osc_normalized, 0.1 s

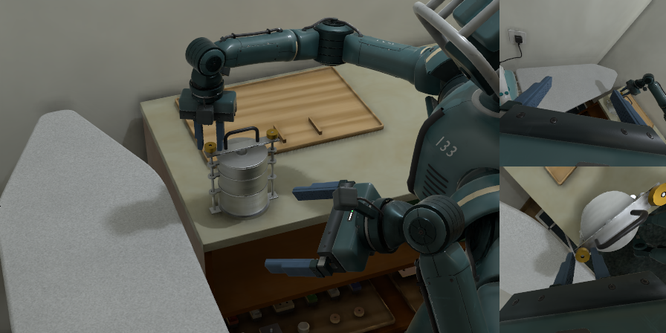R 550 -248 186, 0 0 -100, -100 5 0, 30. L 362 312 450, 84 -37 -40, -27 -92 28, 110. Base. Camera 333 1161 1199, 8 -79 -60, -100 -8 -2

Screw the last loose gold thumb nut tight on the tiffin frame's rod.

[0.000, 0.000, 0.000, 0.003, 0.002, 0.333, 0.45, 0.000, 0.000, 0.000, 0.000, 0.000, 0.000, -1.00, 0.000, 0.000, 0.000]
